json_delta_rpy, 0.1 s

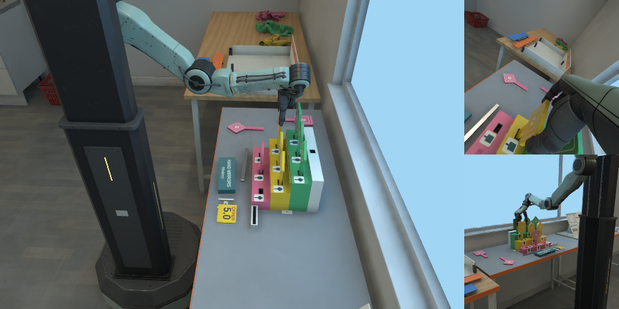R 108 -616 253, 0 9 -100, 100 -2 0, 56, tips 19 5 149, 20 104 150, 8 54 76, -13 51 68. Base. Camera -1079 -495 994, 78 5 -63, 6 -100 -1

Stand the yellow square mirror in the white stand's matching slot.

{"arm": {"position": {"x": 0.1, "y": 0.4, "z": -3.2}, "grip": 0.35}}
